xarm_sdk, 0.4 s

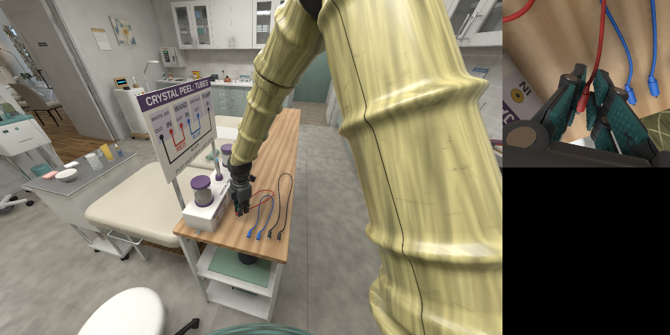R 621 -59 68, 0 0 -100, -92 -39 0, 12. Base. Camera 137 -16 622, 81 -14 -57, -17 -99 0
arm.set_servo_cartesian([620.5, -58.9, 67.5, 179.8, 0.1, -66.8])
arm.set_gripper_position(94)
base.move(0.0, 0.0, 0.0)

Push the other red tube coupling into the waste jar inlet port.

arm.set_servo_cartesian([637.5, -49.1, 68.9, 180.1, 0.0, -96.7])
arm.set_gripper_position(0)
